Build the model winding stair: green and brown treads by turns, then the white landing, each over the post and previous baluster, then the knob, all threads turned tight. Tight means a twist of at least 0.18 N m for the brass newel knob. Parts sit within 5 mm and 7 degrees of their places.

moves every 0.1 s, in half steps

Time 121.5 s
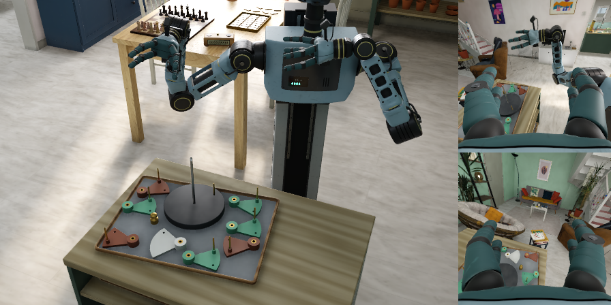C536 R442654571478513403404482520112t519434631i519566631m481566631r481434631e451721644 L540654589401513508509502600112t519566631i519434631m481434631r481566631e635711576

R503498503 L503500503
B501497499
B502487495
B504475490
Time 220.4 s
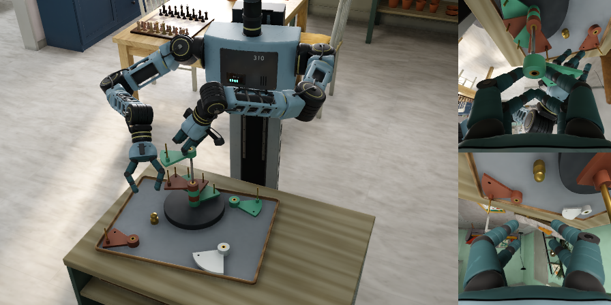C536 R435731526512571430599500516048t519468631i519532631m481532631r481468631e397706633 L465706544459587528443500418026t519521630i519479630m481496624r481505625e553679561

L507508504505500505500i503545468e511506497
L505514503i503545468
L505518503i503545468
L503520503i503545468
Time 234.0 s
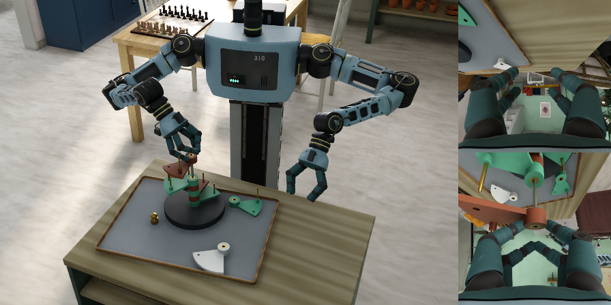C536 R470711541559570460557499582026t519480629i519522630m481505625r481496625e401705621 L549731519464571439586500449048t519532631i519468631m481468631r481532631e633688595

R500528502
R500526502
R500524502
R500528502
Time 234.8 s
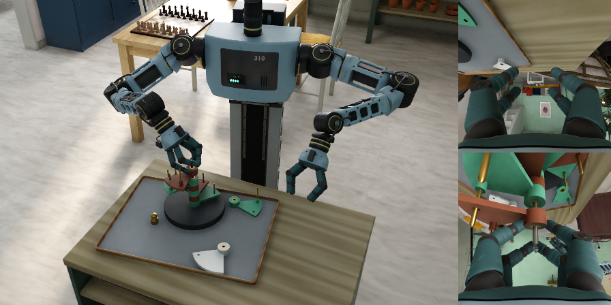C536 R470723541559570460557499582025t519480629i519522630m481505625r481496625e401709625 L549731519464571439586500449048t519532631i519468631m481468631r481532631e633688595

R500534502
R500520502
hold
hold
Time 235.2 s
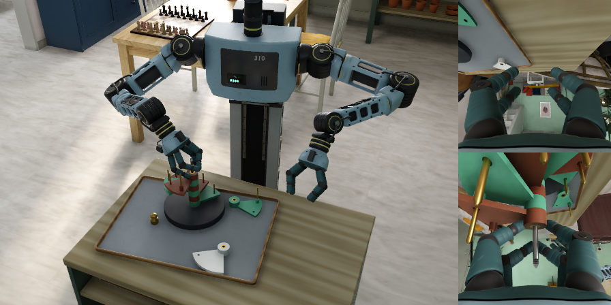C536 R470727541558571460557499582025t519480629i519522630m481505625r481496625e401710626 L549731519464571439586500449048t519532631i519468631m481468631r481532631e633688595

hold
Rt500524490i500461478m500478486r500522485
Rt500509498i500485495m500492496r500508496
Rt500499500i500501500m500501500r500499500
R500500502t500497500i500503500m500503500r500497500
Rt500495500i500505500m500504500r500496500
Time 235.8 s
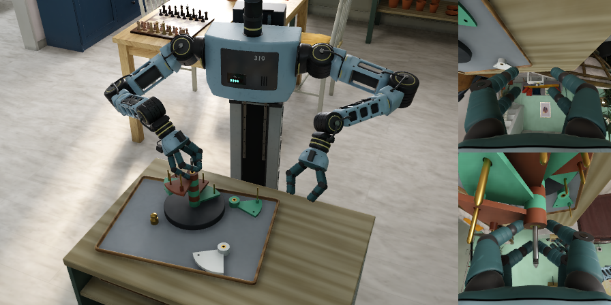C536 R470727541558571460557499582030t519478630i519524631m481507626r481493626e401710626 L549731519464571439586500449048t519532631i519468631m481468631r481532631e633688595

Rt500488500i500511500m500518503r500481503
Rt500489501m500520505r500479505
Rt500495501i500505500m500519504r500481504
Rr500488502
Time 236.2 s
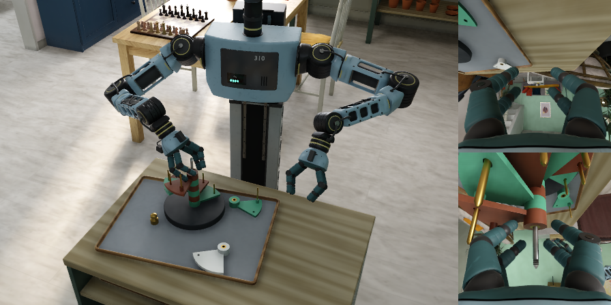C536 R470727541558571460557499582050t519467631i519533631m481525630r481475630e401710626 L549731519464571439586500449048t519532631i519468631m481468631r481532631e633688595

Ri500499500m500507501
R499498504r500496501
R492488508 L492500508
R482476514 L480498516500502498500
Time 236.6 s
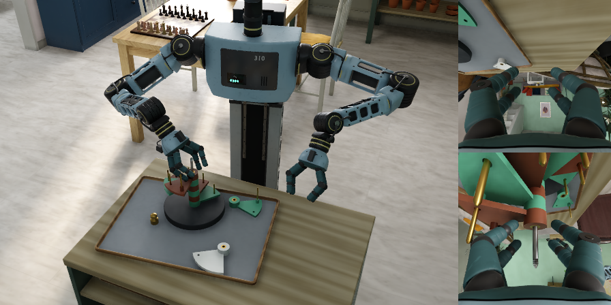C536 R470726541558571460557499582048t519468631i519533631m481531631r481469631e401710626 L549731519464571439586500449048t519532631i519468631m481468631r481532631e633688595

R466456521500502500500 L459498531502508499500
R455444524500506500500 L439498547505512497500
R447450514500512500500 L419500563505516497500
R444466501500520500500 L404500573507518496500e459526449
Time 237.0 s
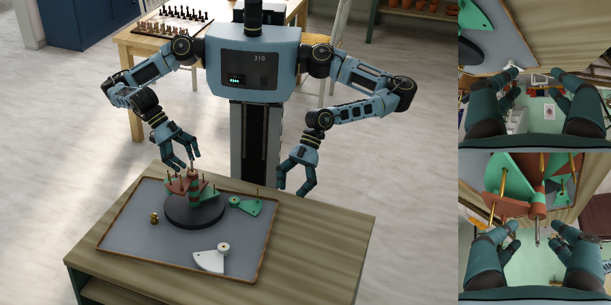C536 R463719544557571458560500580048t519468631i519533631m481532631r481468631e397706630 L540731526462572443583500444048t519532631i519468631m481468631r481532631e630690591

R435482486500532500500 L394500579507520496500e447528440
R425492478500540500500 L392500581507520496500e436530435
R416496473500546500500 L394506581506520493500
R410498472498548500500 L396514582506520493500
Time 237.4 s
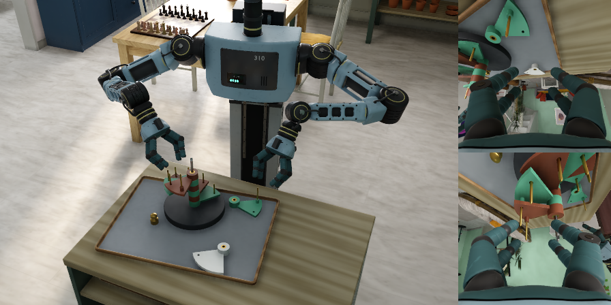C536 R452717540548571448574499567048t519468631i519533631m481532631r481468631e394702634 L523732538458576450576500435048t519532631i519468631m481468631r481532631e621695581

R410498472498550500500 L404534575505518495500
R411502470498550501500 L414550568505516495500
R411514470500550502500 L436552552505512497500
R412532471500550502500 L456542537502510499500
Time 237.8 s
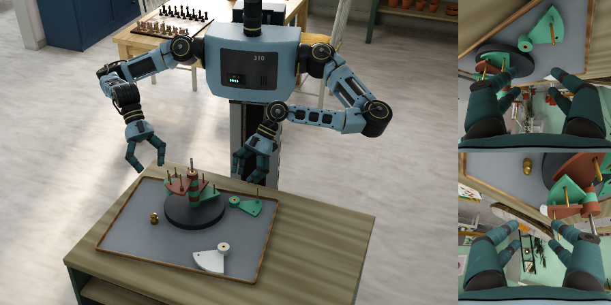C536 R436718534531571436590500544048t519468631i519533631m481532631r481468631e392699638 L508739549456578456570499429048t519532631i519468631m481468631r481532631e608703574

R418554474500546502500 L478526521
R429568477500540502500
R447566483500530502500 L499504504
R464552489500522500500
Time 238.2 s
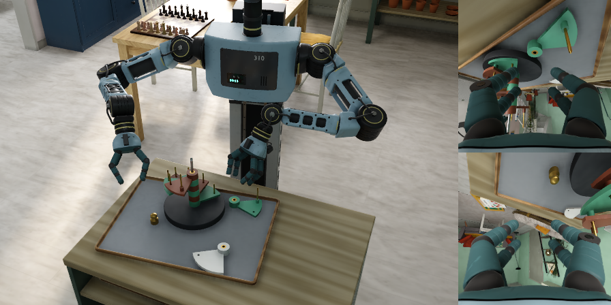C536 R423727530515571431598500522048t519468631i519533631m481532631r481468631e393701640 L505742552455579458568500427048t519532631i519468631m481468631r481532631e606705573

R481530495
R494514499
L501498502
hold
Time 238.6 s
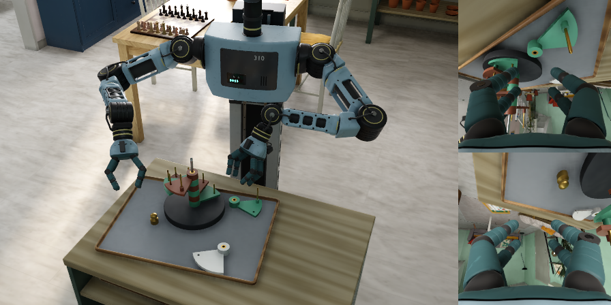C536 R421731529512571430599500516048t519468631i519533631m481532631r481468631e393702640 L505742552455579458568500427048t519532631i519468631m481468631r481532631e606705573

hold
R501498502
hold
hold
R503498503 L504500501
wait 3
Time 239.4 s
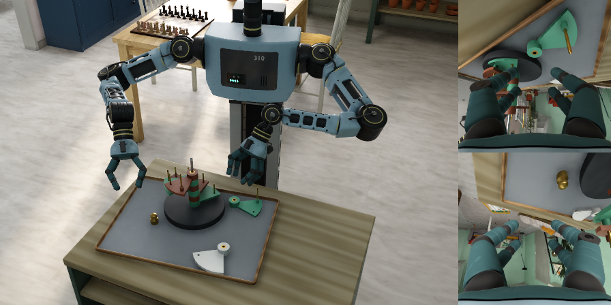C536 R421731529512571430599500516048t519468631i519533631m481532631r481468631e393702640 L505742552455579458568500427048t519532631i519468631m481468631r481532631e606705573

hold
L495504495
L485512486
L473526475
L464540469502500500500
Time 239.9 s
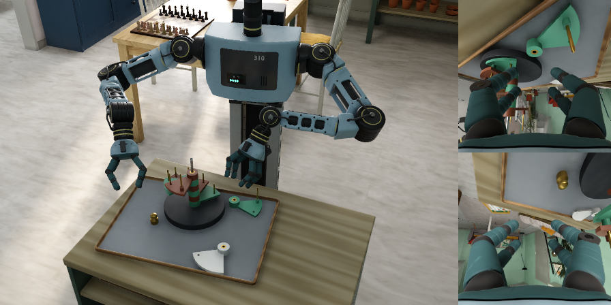C536 R421731529512571430599500516048t519468631i519533631m481532631r481468631e393702640 L503744550455579458568500427048t519532631i519468631m481468631r481532631e604706573

L470556472
L478564482
L490564491
L497558497t500494501i500506500m500506500r500494500
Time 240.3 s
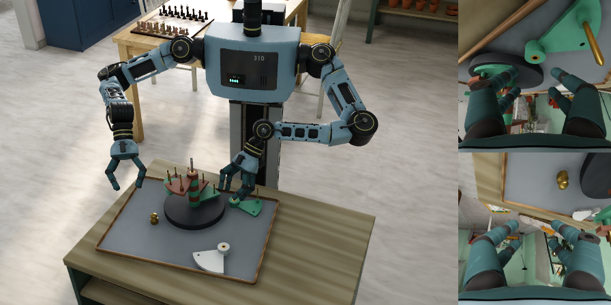C536 R421731529512571430599500516048t519468631i519533631m481532631r481468631e393702640 L498754546455579459568500427048t519532631i519468631m481468631r481532631e599710573

L501544502t500488501i500512500m500512500r500488500
L501530502t500488500i500512500m500512500r500488500
Lt500496499i500507499m500507499r500493499
L501508502t500487495i500522492m500521492r500479492
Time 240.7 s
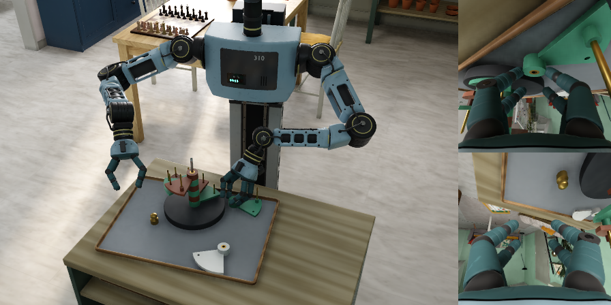C536 R421731529512571430599500516048t519468631i519533631m481532631r481468631e393702640 L498760546455579458568500427030t519522631i519476632m481479631r481521631e599712574

Lt500476488i500538479m500535480r500465480
Lt500469484i500544471m500539473r500461473
L504502501t500470484i500545470m500527480r500473480
Lt500468483i500547468m500527480r500473480
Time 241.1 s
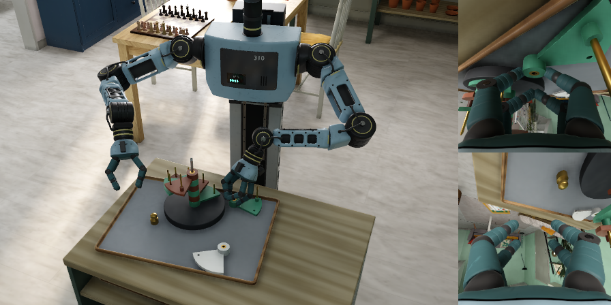C536 R421731529512571430599500516048t519468631i519533631m481532631r481468631e393702640 L498760546455579459568500427026t519520629i519478631m481495624r481505624e599712574

hold
Lt500468484
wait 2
L502490500
L501476502
L501448502500504500500
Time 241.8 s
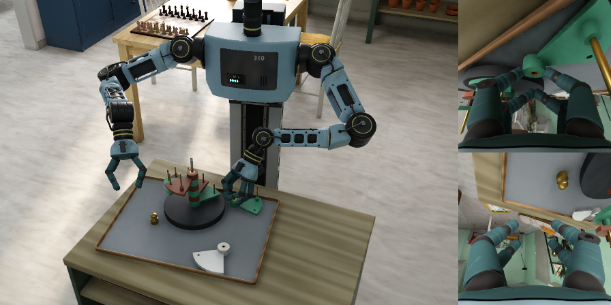C536 R421731529512571430599500516048t519468631i519533631m481532631r481468631e393702640 L498760546455579459568501427026t519520630i519478631m481495625r481505625e599712574

L501420502500508500500
L501392502500518500500e512446476
L501374502500528500500e514434475
L501364502500538502500e516426477
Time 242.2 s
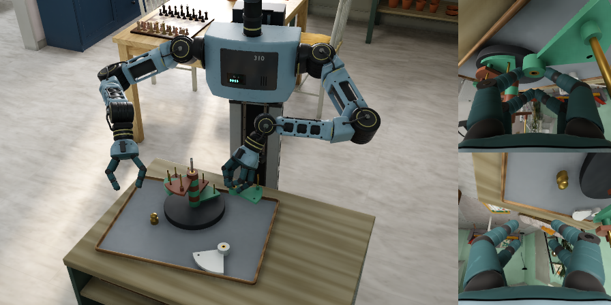C536 R421731529512571430599500516048t519468631i519533631m481532631r481468631e393702640 L498747546453579461564501423026t519520630i519478631m481495625r481505625e601705571

L501360504500544500500
L501358504500548500500
L499360504500550500500
L495372503500550502500
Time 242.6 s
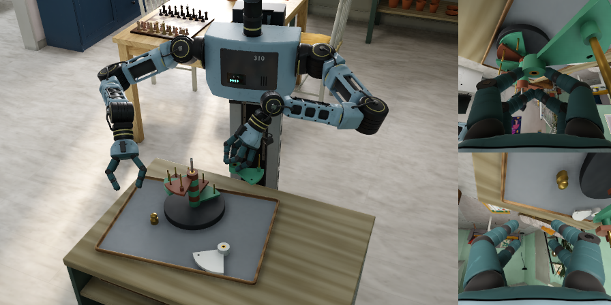C536 R421731529512571430599500516048t519468631i519533631m481532631r481468631e393702640 L498721546444579476541500409026t519520629i519478631m481495625r481505625e603693567

L491388504500552502500
L479418501500552502500
L467444500500552502500
L453470497500550500500
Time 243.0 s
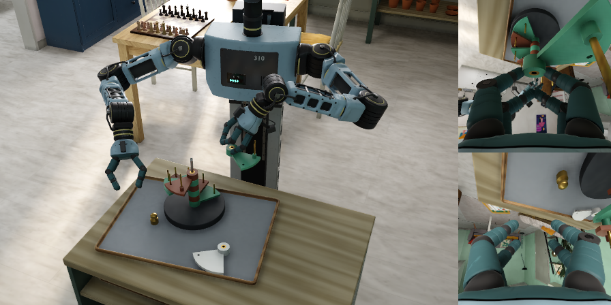C536 R421731529512571430599500516048t519468631i519533631m481532631r481468631e393702640 L495707547440579491516501401026t519520629i519478631m481495625r481505625e599688564

L444486495500550500500
L437496495500548500500
L435498495500548502500
L435500495498548501500
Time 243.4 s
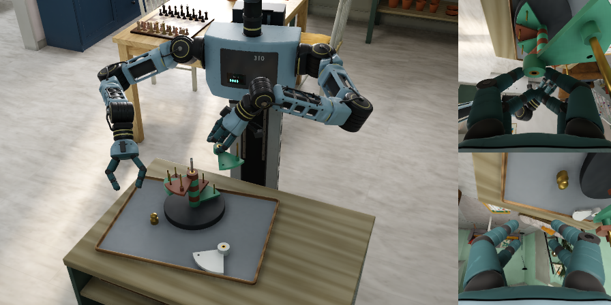C536 R421731529512571430599500516048t519468631i519533631m481532631r481468631e393702641 L486705546440579509487501401026t519520629i519478631m481495625r481505625e586688561

L435498495498550501500
L435498495498550501500t499469485i500547467
L435498495500548502500
L440500494500544502500
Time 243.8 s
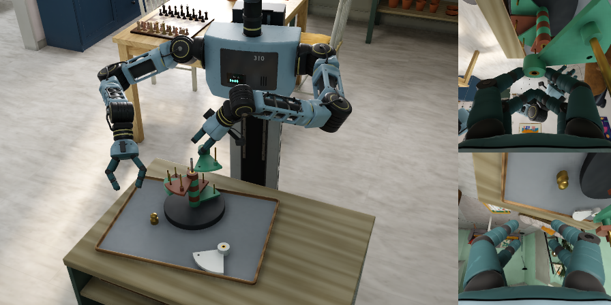C536 R421731529512571430599500516048t519468631i519533631m481532631r481468631e393702641 L473705545445579527457501410026t518520630i519478631m481495625r481505625e570686559

L448500496500538502500
L464498497498530500500
L477498501498520500500
L489498502
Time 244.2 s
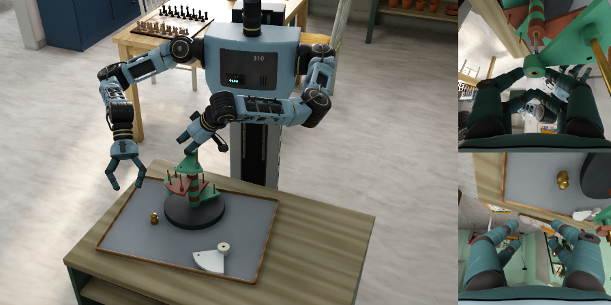C536 R421731529512571430599500516048t519468631i519533631m481532631r481468631e393702641 L466705544451579538440501420026t518520630i519478631m481495625r481505625e557683561

hold
hold
hold
hold
L504500501499498498500
